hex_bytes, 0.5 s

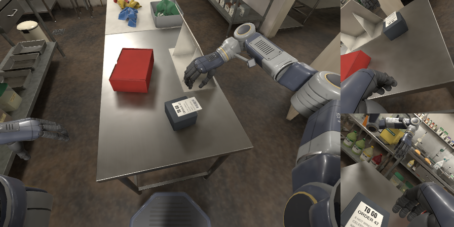R 105 435 442, -32 94 -12, -87 -34 -35, 40, tips 15 19 124, 21 74 125, 4 74 125, -13 75 122, -27 77 109. L -394 456 187, 1 100 0, -82 1 -57, 96, tips 15 11 123, 21 -104 124, 4 -104 126, -12 -104 122, -28 -103 103. Base. Head 0 55. Camera 605, 0 82 57, 100 0 0

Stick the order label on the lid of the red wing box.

8C77129AC8008008009518008008008008008008008008008008008008008008008017F67FE800800800000800800800800800800800800800800800800800800800800800800800800
